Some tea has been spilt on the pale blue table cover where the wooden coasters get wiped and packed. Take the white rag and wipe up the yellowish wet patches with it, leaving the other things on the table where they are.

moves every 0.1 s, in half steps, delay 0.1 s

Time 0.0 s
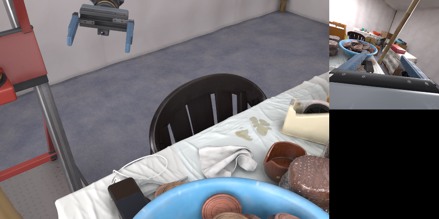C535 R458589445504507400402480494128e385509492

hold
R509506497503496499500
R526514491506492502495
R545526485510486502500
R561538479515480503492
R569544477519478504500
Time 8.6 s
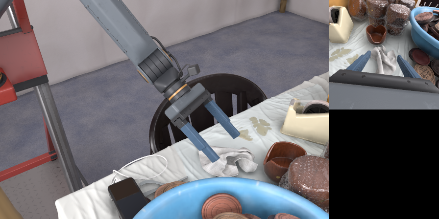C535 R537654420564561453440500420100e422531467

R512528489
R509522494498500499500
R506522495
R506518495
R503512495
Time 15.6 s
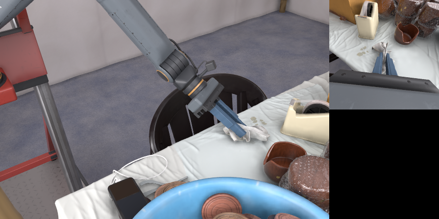C535 R551662445571560462453501412011e433540476

R484504537501496503500
R521504551501494503500
R549504549502492501500
R563504546501492498500
R566504546501492498500
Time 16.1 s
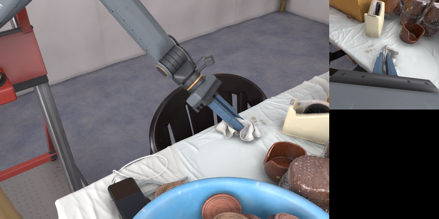C535 R554662454572560465456500410011e432540479

R567504547501490498500
R567504547501490498500
R566504548499490497500
R558504550499490497500
R518504544500490500500
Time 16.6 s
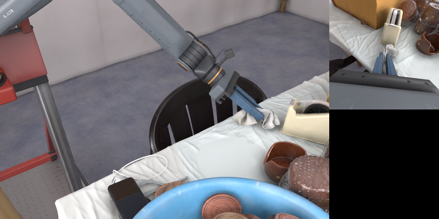C535 R571662467575559470463500407011e439549484

R476504534
R449504506503500502500
R438504474503506502500
R432504458502506504500
R432504455499506504500
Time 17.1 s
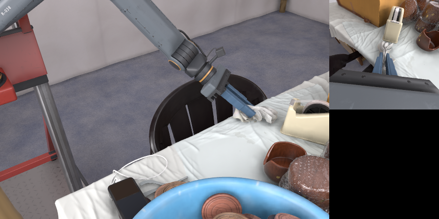C535 R562662468575559471463501407011e437545486

R432504455501508503500
R432504455502508504500
R433504453502508504500
R437504451501508503500
R450504453499508504500
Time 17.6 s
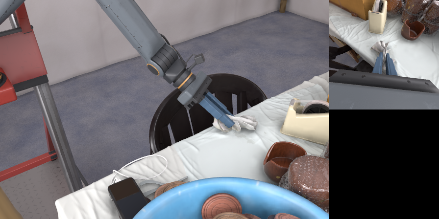C535 R545662456572561467457501410011e429536481

R465504459501508503500
R479504474
R491504489501502503500
hold
hold
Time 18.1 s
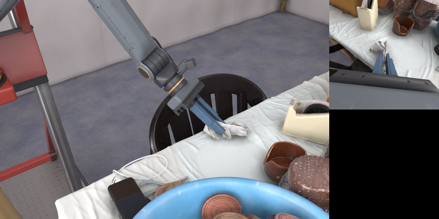C535 R539662449570562464454500411011e426533477

R498504499
hold
R499490494
R499470487500502500500
R499452473500504500500
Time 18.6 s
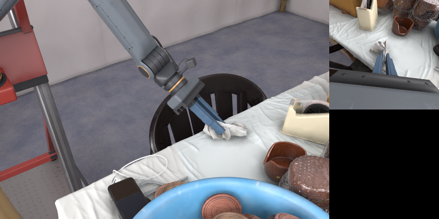C535 R538661448570562464454500411011e426533477

R498450457500506500500
R499462438500510500500
R499482421498514499500
R498498416498514499500
R496506422498514499500
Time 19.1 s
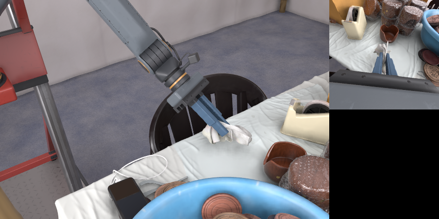C535 R538652432566562458446500416011e421529473

R496520439498512499500
R499536456
R499540470498504499500
R498538482
R498526492
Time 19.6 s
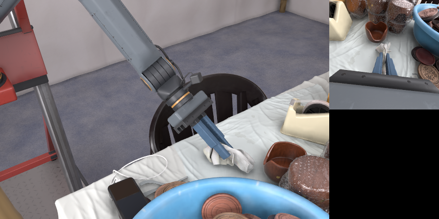C535 R538660419564561453441500420011e426534466

hold
hold
hold
hold
R500498500500502500540
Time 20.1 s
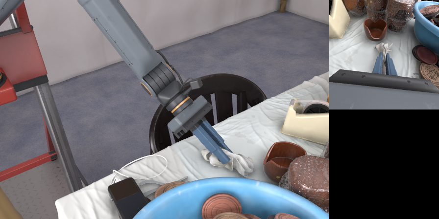C535 R538662418564561452440500420011e428536465

R500494500500502500540
R500496500500500500540
R497496501500500500540
R491482506502500501520
R485464511
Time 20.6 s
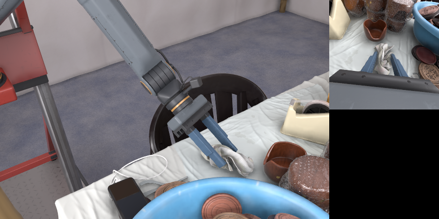C535 R537661418563561452440500420051e427536466

R480454515
R477450518502498501500
R471444524
R465438526501498503500
R462432530501496503500
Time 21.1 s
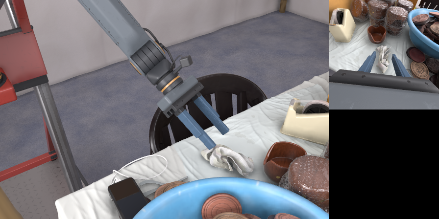C535 R530645424563562454441500419060e413523470

R461432529503496502500
R466446525
R476462517
R490482510501500503500
R498494503
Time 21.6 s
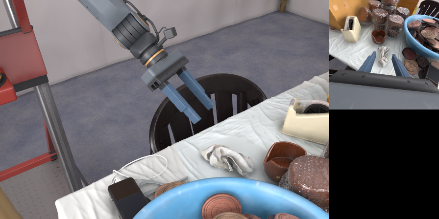C535 R522632430564563456443500418060e401516473

hold
hold
hold
hold
hold
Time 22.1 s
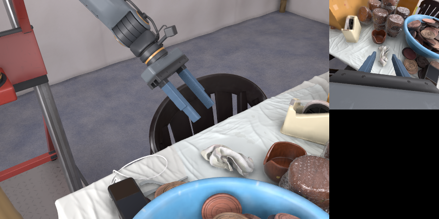C535 R522632430563564456443500418060e400515474

hold
hold
hold
hold
hold
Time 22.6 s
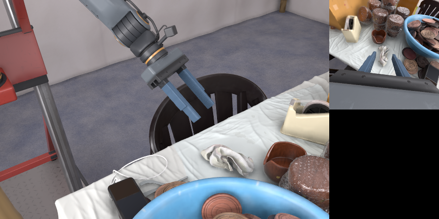C535 R522632430563564456443500418060e400515474

hold
hold
hold
hold
hold
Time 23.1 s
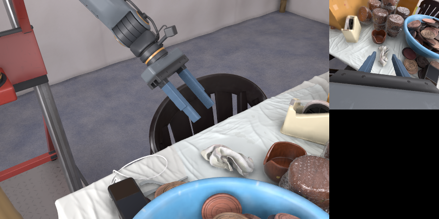C535 R522632430563564456443500418060e400515474

done
